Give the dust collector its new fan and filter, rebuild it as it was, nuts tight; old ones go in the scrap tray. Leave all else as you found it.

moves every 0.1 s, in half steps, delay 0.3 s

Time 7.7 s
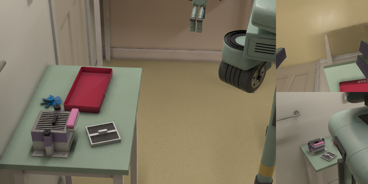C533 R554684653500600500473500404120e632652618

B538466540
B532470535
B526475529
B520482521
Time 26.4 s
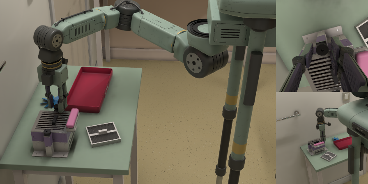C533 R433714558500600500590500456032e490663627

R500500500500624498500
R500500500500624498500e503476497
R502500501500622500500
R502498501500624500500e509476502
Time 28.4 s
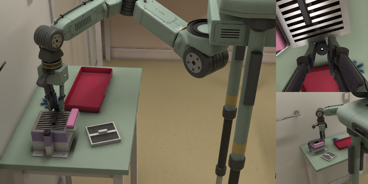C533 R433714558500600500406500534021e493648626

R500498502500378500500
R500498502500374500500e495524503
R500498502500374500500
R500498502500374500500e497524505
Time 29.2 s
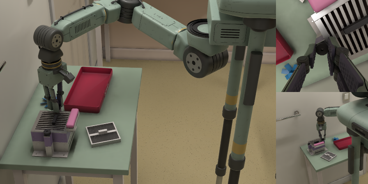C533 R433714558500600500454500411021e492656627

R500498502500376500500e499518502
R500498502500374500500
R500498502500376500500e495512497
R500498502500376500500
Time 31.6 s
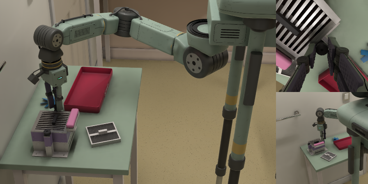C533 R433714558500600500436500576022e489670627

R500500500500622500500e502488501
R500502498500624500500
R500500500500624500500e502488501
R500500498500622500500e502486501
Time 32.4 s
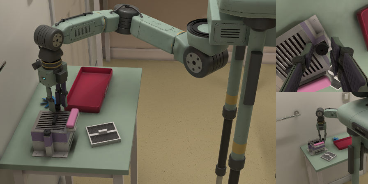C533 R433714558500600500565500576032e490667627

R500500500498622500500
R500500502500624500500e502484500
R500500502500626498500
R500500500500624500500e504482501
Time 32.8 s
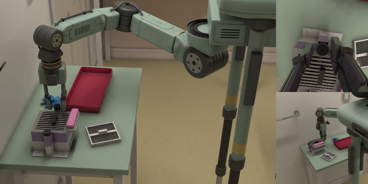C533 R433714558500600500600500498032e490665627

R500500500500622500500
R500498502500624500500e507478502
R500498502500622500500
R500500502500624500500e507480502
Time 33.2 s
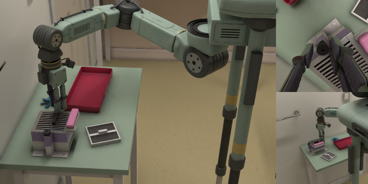C533 R433714558500600500553500415032e491661627

R502502500500622500500e506478501
R500500500500624500500
R500498500500624500500e506476499
R500500500498622500500
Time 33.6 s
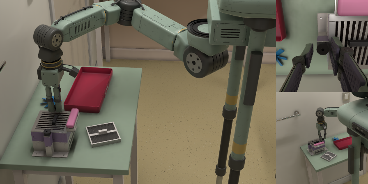C533 R433714558500600500480500402032e491658627

R502500500498626500500e508472498
R502500500500624500500
R502500500500614500484e505472495
R500500500500580500500
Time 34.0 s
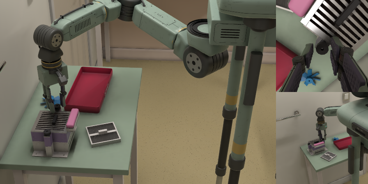C533 R433714558500600500412500452032e492653627

R500500500500544500500
R500500500500518500500
hold
hold
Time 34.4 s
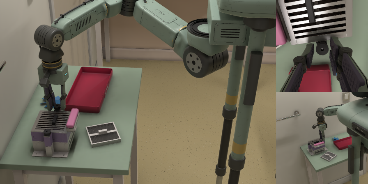C533 R433714558500600500404500527026e493648626

R500500500500498500494
hold
hold
R500500500500452500500
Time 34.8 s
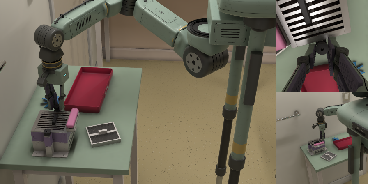C533 R434714558500600500406500534020e493648626

R500500500500402500500e497522505
R500500500500376500500
R500500500500376500500e495524503
R500500500500376500500
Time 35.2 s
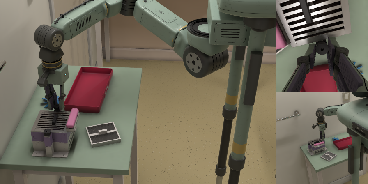C533 R433714558500600500403500524020e493649626

R500500500500376500500e494522501
R500500500500376500500
R500500500500374500500e496518501
R500500500500374500500
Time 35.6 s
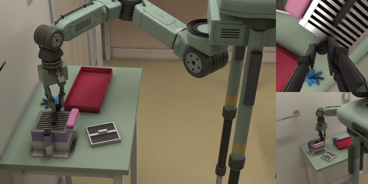C533 R433714558500600500420500440020e492654627

R500500500500374500500
R500500502500376500500e496516499
R500500502500374500500
R500500502500374500500
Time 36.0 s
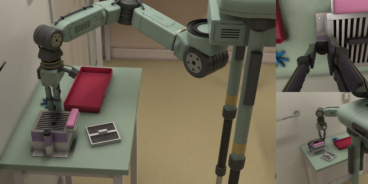C533 R433714558500600500496500400020e491659627

R500500502502374500500e496518499
R500500502502376500500e498512500
R500500502500376500500e498508499
R500500502500376500500
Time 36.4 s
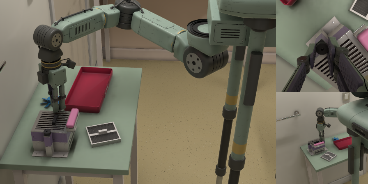C533 R433714558500600499575500434020e490663627

R500500502500374502500e498510499
R500498502500378502500
R499498502500376502500e500510502
R500498502500374502500
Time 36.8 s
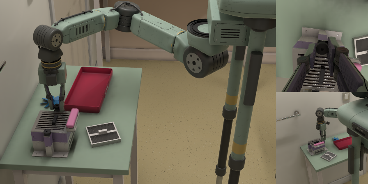C533 R433714557500600499599500517020e490666627

R500498502500376502500e497504497
R499498502500376500500
R499498502500376500500e497504497
R499498502500374502500
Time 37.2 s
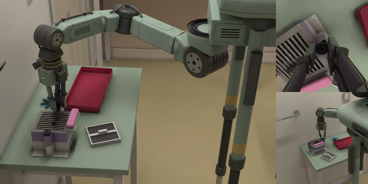C533 R434714558500600499550501587020e490668627

R500498502500384502500e500508502
R500498500500424500500
R500500500500470500500
hold
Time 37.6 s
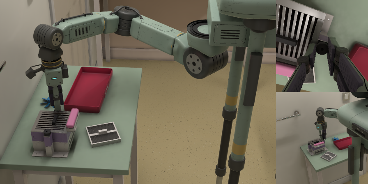C533 R434713558500600500454500589020e489670627

R500500500
hold
hold
hold
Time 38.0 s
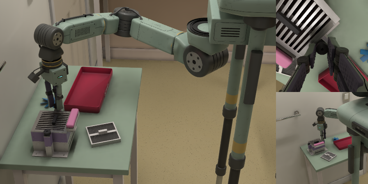C533 R434713558500600500436500577020e489671627

R500500498
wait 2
R500488500
R500476500500506500500e504464501
R501470506500538500500e512444505
R501474514500574500500e514450507
R502484518500598500500e515472511
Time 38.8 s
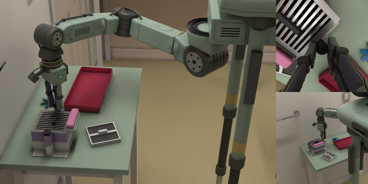C533 R434713558500600500436500577020e489670627

R503494520500608500500e515478511
R503498520500610500500e518482514
R501500520500608500500e515484511
R501502520500610500500e515486511
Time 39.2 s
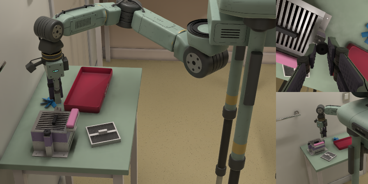C533 R434707560500600500474500597020e492661628

R503506520500610498500e515486511
R502512518500610500500e515486511
R500520518500610500500e515488511
R501534520500610500500e515496513
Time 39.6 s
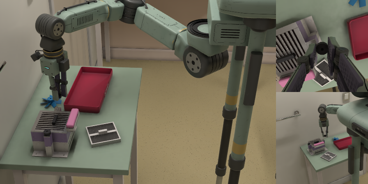C533 R434708564500600500550500586020e495658631

R502552518500604500500e512514514
R502574516500590500500e505536513
R501592512500572500500
R500590508500544500500
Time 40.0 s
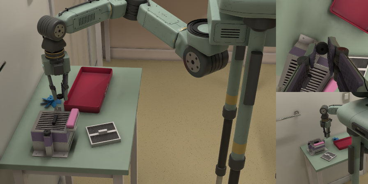C533 R435712568500600500597500525020e498656633

R501574504500520500500
R502550500500506500500
R501532498
R500514500
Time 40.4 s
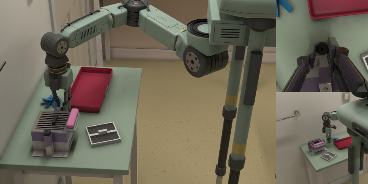C533 R435729571500600500597500475020e498664635

hold
hold
R500502500500500500512
hold
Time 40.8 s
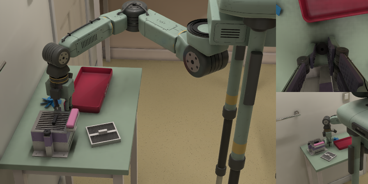C533 R435736571500600500596500472020e498668635

hold
hold
hold
hold
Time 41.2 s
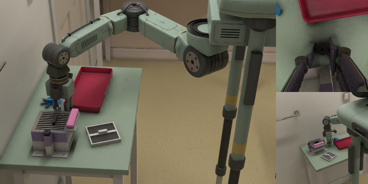C533 R435736571500600500596500472029e498668635

R500498500
R500496500
R500486500e500486498
R500472500
R500446498500502500500
R499422496500506500500
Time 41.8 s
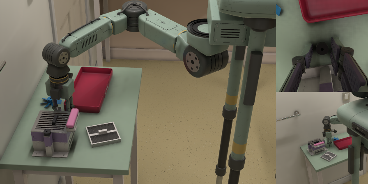C533 R435736571500600500596500472033e498668635

R497400488500522500505e500446490
R498386476500542500500e495430479
R496394460500568500500e486430468
R495420446500592500500e480438460
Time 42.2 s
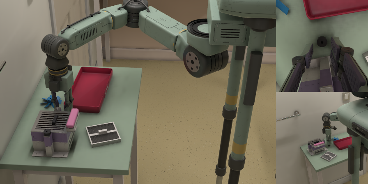C533 R435726571500600500596500471033e498663635

R495452437500608498500e475448455
R494478434500612498500e474458453
R494492434500614500500e467486457
R494502434500614500500e465500459
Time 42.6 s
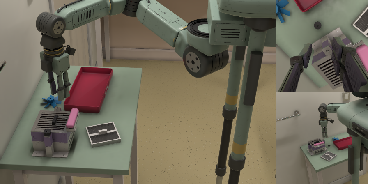C533 R434705563500600500573500432038e496649629

R494504434498614500500e465504459
R493502436500614500500e465506457
R493502436500614500500e471498458
R494504434500614500500e470498452
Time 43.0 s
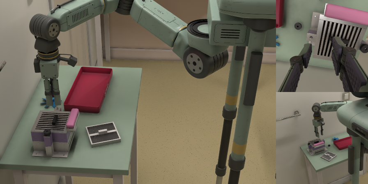C533 R433702548500600500492500400038e488645618

R495508435500614500500e470506454
R494514434498614500500
R495522444499600502500
R496528460500570502500
